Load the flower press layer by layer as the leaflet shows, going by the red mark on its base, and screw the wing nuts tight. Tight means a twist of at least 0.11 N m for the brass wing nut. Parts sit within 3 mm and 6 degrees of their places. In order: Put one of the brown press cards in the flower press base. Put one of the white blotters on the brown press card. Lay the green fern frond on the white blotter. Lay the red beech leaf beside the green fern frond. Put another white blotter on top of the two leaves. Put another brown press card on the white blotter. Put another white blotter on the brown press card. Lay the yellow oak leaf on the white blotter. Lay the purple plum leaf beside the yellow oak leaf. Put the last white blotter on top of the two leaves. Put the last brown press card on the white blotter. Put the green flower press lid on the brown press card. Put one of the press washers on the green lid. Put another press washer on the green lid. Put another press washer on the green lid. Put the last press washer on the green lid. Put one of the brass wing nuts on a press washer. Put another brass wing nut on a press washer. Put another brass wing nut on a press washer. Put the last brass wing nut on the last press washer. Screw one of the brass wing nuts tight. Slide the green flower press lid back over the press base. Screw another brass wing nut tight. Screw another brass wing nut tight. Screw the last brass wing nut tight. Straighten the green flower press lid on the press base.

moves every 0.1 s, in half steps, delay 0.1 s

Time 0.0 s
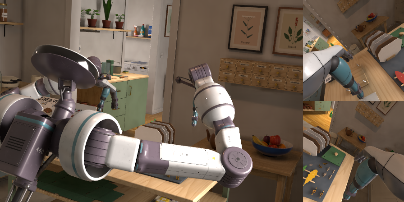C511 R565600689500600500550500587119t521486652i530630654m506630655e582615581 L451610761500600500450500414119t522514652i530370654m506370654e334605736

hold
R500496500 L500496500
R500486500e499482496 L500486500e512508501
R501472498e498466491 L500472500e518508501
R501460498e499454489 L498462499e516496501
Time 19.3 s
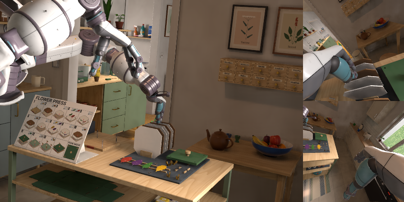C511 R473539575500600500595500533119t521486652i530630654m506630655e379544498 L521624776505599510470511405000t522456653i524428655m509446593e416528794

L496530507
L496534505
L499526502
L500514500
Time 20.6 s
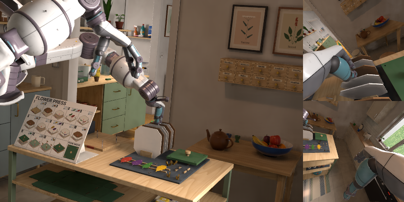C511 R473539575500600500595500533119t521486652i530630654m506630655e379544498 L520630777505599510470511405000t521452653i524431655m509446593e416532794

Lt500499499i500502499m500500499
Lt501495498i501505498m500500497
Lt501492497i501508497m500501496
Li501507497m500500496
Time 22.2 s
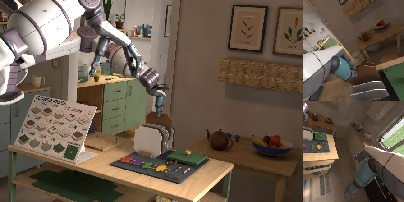C511 R472539575500600500595500533119t521486652i530630654m506630655e379544498 L520607777506599510470512405000t521451652i525432655m509445579e411519795

L500394500e480452498
L497394503e473448498
L464432515498500501500
L432466532495500503500
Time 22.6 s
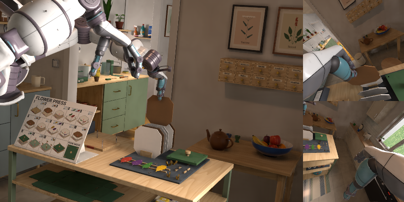C511 R473539575500600500595500533119t521486652i530630654m506630655e379544498 L519587778505599510470511405000t521451652i525432655m509445579e405509797

L409498546493500504500
L406506551488500505500e416500567
L404518551485500508500e414508564
L407528548485500510500e414522564
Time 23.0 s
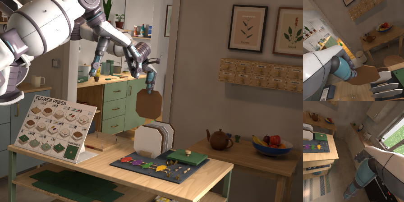C511 R472539575500600500595500533119t521486652i530630654m506630655e379545498 L499587786503600504470504405000t521451652i525432655m509445579e387510811

L412538545480502511500e413530562
L416552544477502514500e419538555
L420558545475502515500e425542549
L424564544473502515500
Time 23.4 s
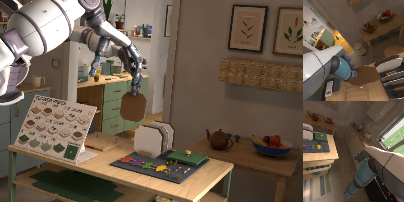C511 R472538575501600500595499533119t521486652i530630654m506630655e378544498 L478596796494599486469485406000t521451652i525432655m509445579e368517823

L427578541470502518500
L437568538468502518500
L442570535467502520500e453542524
L447572530467502520500
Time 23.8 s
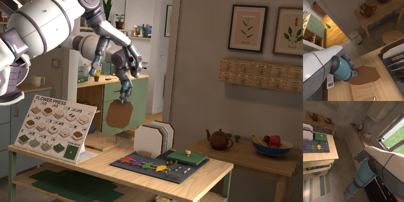C511 R472539575501600500595500533119t521486652i530630654m506630655e379544498 L462613803481591464471459413000t521451652i525432655m509445579e356529830

L455568524468502518500
L459572519469502520500
L464568516469502520500
L469568512469502520500e510532503
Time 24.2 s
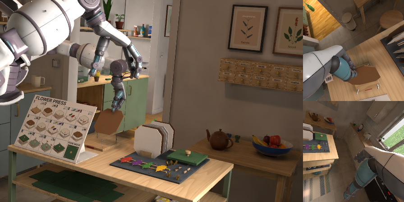C511 R472539575501600500595499533119t521486652i530630654m506630655e379544498 L454625806469579446476439425000t521451652i525432655m509445579e353538833

L476570505470502518500e523530499
L482568497472502517500
L488558492482502511500
L490550491
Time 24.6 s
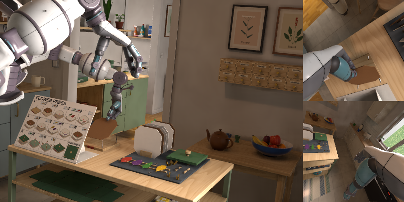C511 R473539575501600500595500533119t521486652i530630654m506630655e379544498 L448641806459559431485421441000t521451652i525432655m509445579e358545832

L496526493
hold
hold
hold
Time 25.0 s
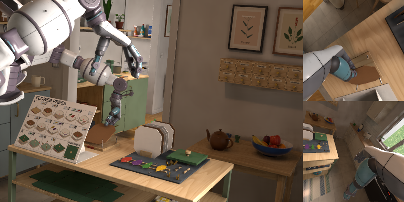C511 R472539575501600500595500533119t521486652i530630654m506630655e379544498 L447644805459559431485421441000t521451652i525432655m509445579e359546832

hold
hold
hold
hold
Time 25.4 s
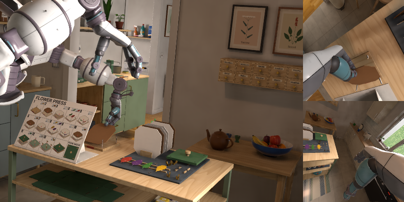C511 R473539575500600500595500533119t521486652i530630654m506630655e379544498 L447644805459559431485421441000t521451652i525432655m509445579e359546832

L496506493501498502500
L495514488501496502500
L497516491501498502500
L499514496
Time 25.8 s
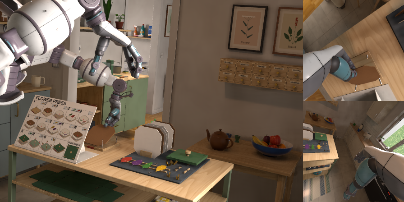C511 R473539575500600500595500533119t521486652i530630654m506630655e379544498 L447646803459559431487421440000t521451652i525432655m509445579e359547832

L501510498
hold
hold
hold
L499502502t501496499i501504499
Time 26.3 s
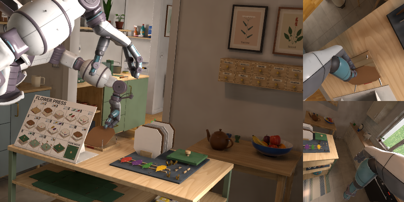C511 R472539575501600500595500533119t521486652i530630654m506630655e379544498 L447647803459559431487421440000t521451652i525432655m509445579e360547832

L501506502t499500500i500501500
L503508503502498499500t500501500i500499500
L503512505505498497500
L502522507513500491500t501501500i500499500
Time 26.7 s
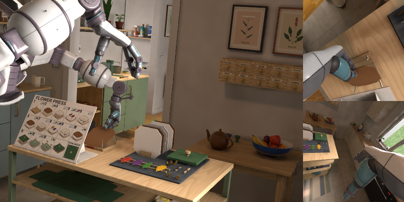C511 R473539575500600500595500533119t521486652i530630654m506630655e379544498 L447649804460561432487422439000t521452653i525431655m509445579e360548832

L502534507520500487500i500499500e488516505
L505538506520500487500t500505500i499495500m500500501
L505536506518500489500t500509500i499491499m500501506
L507524510513500491500t500510500i498491499m500501505
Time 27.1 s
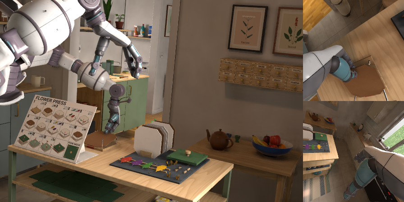C511 R472539575501600500595500533119t521486652i530630654m506630655e379544498 L449658806466574442480434428003t521458653i524425654m509445582e358550833

L508516515t500506500i499495500m500501509
L509510517502500499500t501501501i500499501
L511508518m500500506
L515498521t500499500
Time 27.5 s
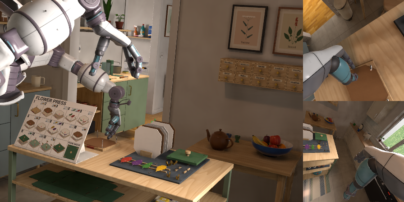C511 R473539575501600500595500533119t521486652i530630654m506630655e379544498 L450660809467575443479435426007t521462653i523422655m509446590e359551832

L514490523i500501500m500500503
L510490515
L503498505
hold
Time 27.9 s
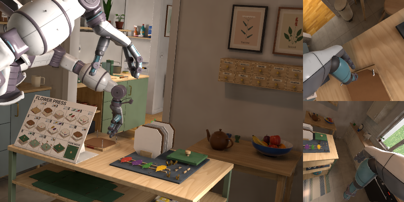C511 R473539575500600500595500533119t521486652i530630654m506630655e379544498 L452659813467575443479436426007t521461653i524422655m509446592e360551832

hold
L532474476510500493500t500499500i500502500
L564450452520498487500t500496500i500505500e537466486
L580438442525498485500e552456480
L578444442525500485500t500496500e557462477
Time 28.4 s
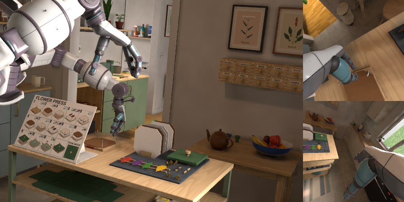C511 R472538575501600500595499533119t521486652i530630654m506630655e379544498 L461652807472582451476444420003t521459653i524425655m509446592e367545830

L576446441525500485500t501496499i501506498m500500499e560464474
L575442443525498485500t500501500i500501500m500499500
L575442445525498485500t500499500i500502500
L575444443525500486500t500496499i501504499m500500498
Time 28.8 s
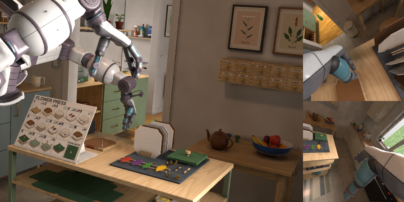C511 R473539575500600500595500533119t521486652i530630654m506630655e379545498 L481639794484594470472466410000t522457653i524429655m509445592e380538823

L576444441525500486500t501490497i502510496m500501496e573460451
L576444441525498485500t500501500i500497500m500500501e575458445
L575446443525498485500e573464442
L573450444525500486500e572470438
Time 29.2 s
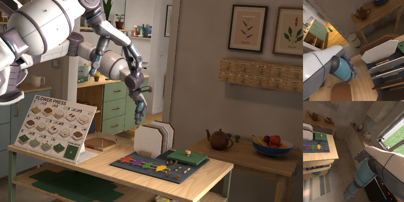C511 R473539575500600500595500533119t521486652i530630654m506630655e379545498 L498627783494599488470487405000t522454652i525430654m509446592e396530812

L572452448525500486500e569474437
L565460450522498488500e565476436
L555482456520498489500t500500501e559490440
L551492463517500491500e549496448
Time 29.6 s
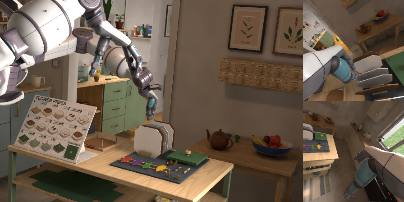C511 R473539575500600500595500533119t521486652i530630654m506630655e379545498 L512619773503600505471505405000t521457653i524427655m509445593e410525799

L531518478510500495500e535510465
L511540491e521522485
L500530500
hold
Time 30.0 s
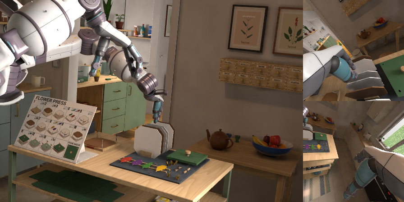C511 R473539575500600500595500533119t521486652i530630654m506630655e379544498 L517624770504599509471510405000t521456654i524427655m509445593e416528794

L499498502
hold
hold
hold
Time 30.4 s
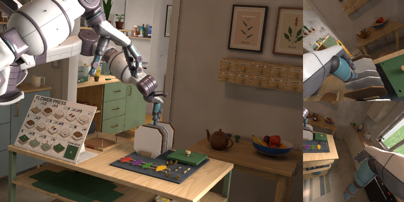C511 R472539575501600500595500533119t521486652i530630654m506630655e379544498 L517624770505599509471510405000t521456654i524427655m509445593e416528794

hold
hold
hold
hold
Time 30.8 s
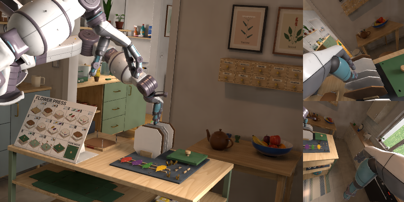C511 R473539575500600500595500533119t521486652i530630654m506630655e379544498 L517624771505599509471510405000t521456654i524427655m509445593e416528794

L497516497505500497500
L495530494
L495534494502502499500
L501524498
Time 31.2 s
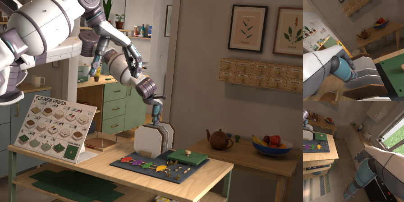C511 R473539575500600500595500533119t521486652i530630654m506630655e379544498 L516629770506599512470513405000t522456653i524427655m509445593e417530794

L500516500
hold
Lt499504500
L499502498t499505500
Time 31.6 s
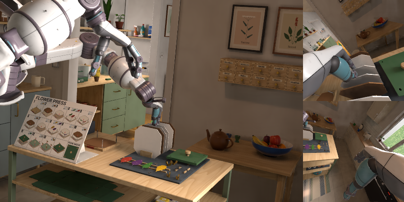C511 R473539575500600500595500533119t521486652i530630654m506630655e379544498 L516630770506599512470513405000t522453653i524427655m509445593e417532794

Lt499501501
Lt499499501i500503500
hold
Lt499497500i500504500
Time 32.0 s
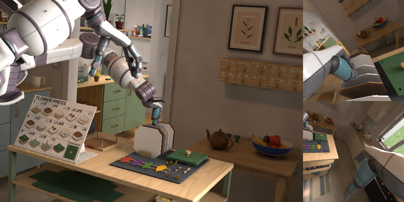C511 R473539575500600500595500533119t521486652i530630654m506630655e379544498 L516630770506599511470513405000t522451653i524430655m509445593e417532794

Lt499497500i500504500
Lt500501500i500501500
Lt500498499i500502499m500500499
Lt501495498i501506498m500500496
Lt501492497i501508497
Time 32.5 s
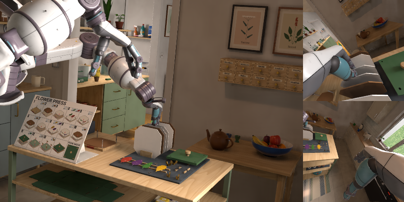C511 R473539575500600500595500533119t521486652i530630654m506630655e379544498 L516631770506599512470513405000t521450653i524431655m509445592e417532794

Lm500500496
Lm500500496
Lm500500496
Lt501493498m500500496
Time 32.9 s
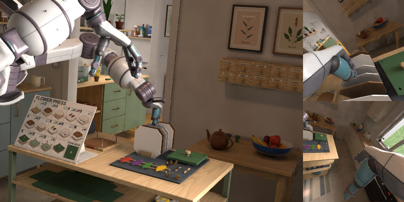C511 R473539575501600500595500533119t521486652i530630654m506630655e379544498 L516631770506599512470513405000t522449652i525432654m509445587e417532794

L500494500m500500496
L500468500e497476497
L500438500m500500496e490460499
L499412498e483452501
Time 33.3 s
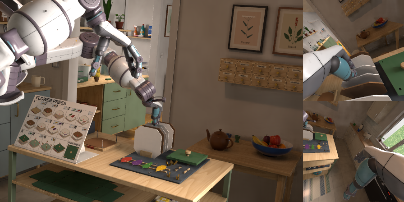C511 R473539575500600500595500533119t521486652i530630654m506630655e379545498 L516624770507599512470513405000t522449652i525432654m509445582e416527794

L498400499e479448502
L498392499m500499498e479448500
L498396499e479452500
L500396500e483452495
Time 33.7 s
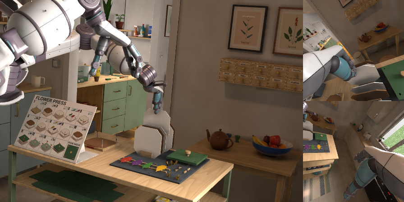C511 R472539575500600500595500533119t521486652i530630654m506630655e379544498 L516601770507599512470513405000t522449652i525432654m509444579e411516794

L497398503e477454500
L468432518499500502500e461464520
L437470536497500503500
L418500551493500504500
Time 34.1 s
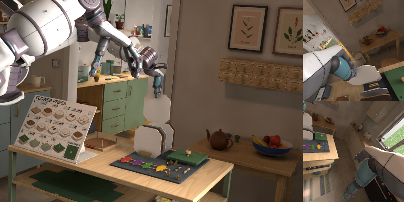C511 R473539574500600500595500533119t521486652i530630654m506630655e379545498 L509586773506599511470512405000t522449652i525432654m509444579e402508799

L410514557488500505500
L410528557485500508500e415518571
L413534554482500511500e414520564
L419544549478500512500e418528559
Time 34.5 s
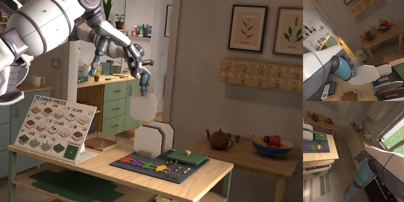C511 R472538575501600500595499533119t521486652i530630654m506630655e378544498 L490591784501600500469501405000t522449652i525432654m509444579e383512814

L423556550475502514500
L427562549473502515500
L431564549470502516500
L436568546470502518500
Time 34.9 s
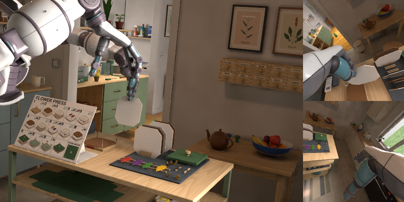C511 R472539575501600500595499533119t521486652i530630654m506630655e378544498 L473604793491598481469479407000t522449652i525432654m509444579e366522825

L444570542469502520500e450544529
L450566535468502518500e460542522
L454564530468502518500e465542519
L458560529468502518500e475536514
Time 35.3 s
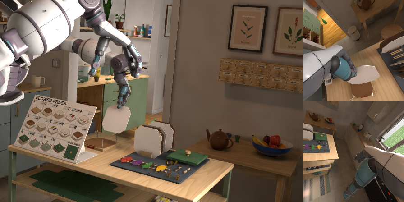C511 R473539575501600500595499533119t521486652i530630654m506630655e379544498 L461618800478588458472453416000t522449652i525432654m509444579e356532831

L460564530469502520500
L465560527469502520500
L467560521469502520500
L470560516470502518500
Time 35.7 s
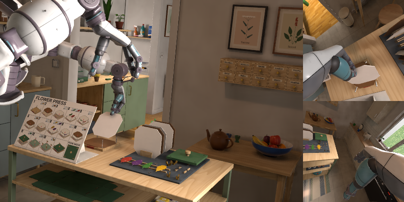C511 R472539575501600500595500533119t521486652i530630654m506630655e379544498 L452631804465572439479431430000t522449652i525432654m509444579e355540832

L474560511472502517500
L481556501482500511500e517526499
L492548493e513514498
L496526493
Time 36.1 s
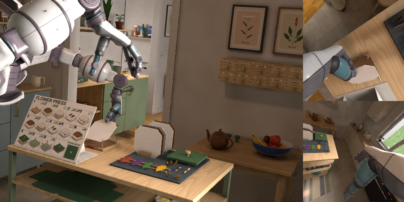C511 R473539575500600500595500533119t521486652i530630654m506630655e379544498 L448641805459559430485421441000t522449652i525432654m509444579e358546832

L499506496500500500500
Lt502493498
hold
hold
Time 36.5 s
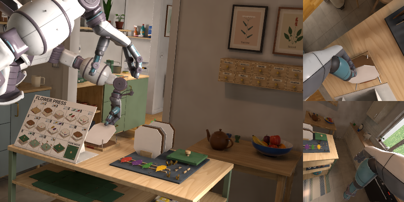C511 R472539575500600500595500533119t521486652i530630654m506630655e379544498 L447643804459559430485420441000t522449652i525432654m509444579e358547832

hold
hold
hold
L494502492
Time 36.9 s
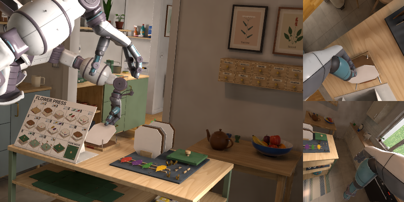C511 R473539575500600500595500533119t521486652i530630654m506630655e379544498 L447643804459559430485421441000t522449652i525432654m509444579e358547832

L490504485
L491510487
L495512494
L498508499500502500500
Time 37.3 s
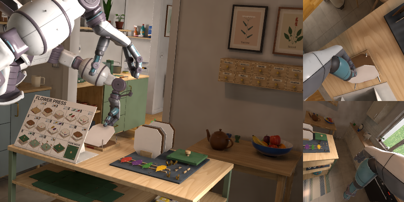C511 R472539575500600500595500533119t521486652i530630654m506630655e379544498 L446645802459559431485421441000t522449652i525432654m509444579e357547833

L500502500
hold
hold
L500502500t501496499i500503499
L501506502t501500500i500501500
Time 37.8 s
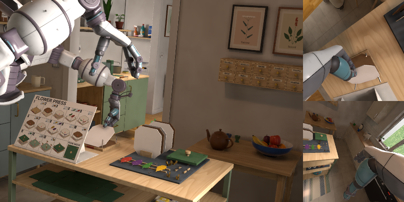C511 R473539575501600500595500533119t521486652i530630654m506630655e379544498 L446645802459559431485421441000t522449653i525432654m509444579e357548832

L503512505502500499500t500501500i500499500
L504518507506500495500
L504526507513500491500t500501500i500499500
L505536510518500489500t500501500i500499500
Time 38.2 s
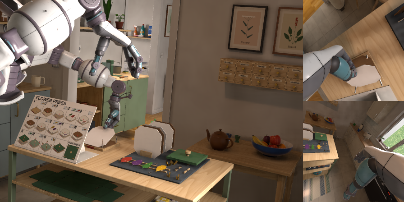C511 R473539575500600500595500533119t521486652i530630654m506630655e379544498 L447650803461564434482424437000t522451653i525430655m509444579e357548833

L506538508518500489500t500506500i499495500m500500501
L505538506518500489500t500510500i499491500m500499504
L505528510513498491500t500510500m500501508e493512502
L505518512508498494500t500506500m500504507e495516503
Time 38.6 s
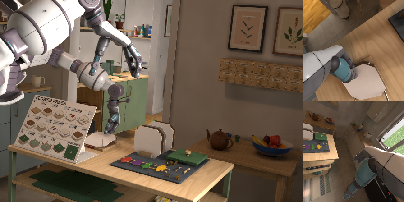C511 R473539575500600500595500533119t521486652i530630654m506630655e379544498 L448657805466574442477434429006t522459653i524422655m509444583e357550833

L508512515505500497500i500499500m500502508e502512501
L510508515m500499504
L511502518m499498504
L511496520i500501500m500500503
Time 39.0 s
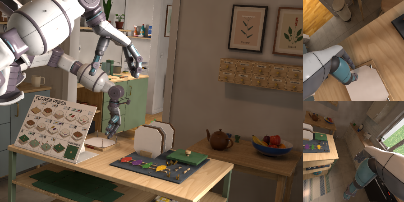C511 R473539575501600500595500533119t521486652i530630654m506630655e379544498 L450659809466575444476435428008t522462653i524421655m509445590e357552833

L507470512m500500502
L503450505i500501500m500500502
L500462500
L499486498
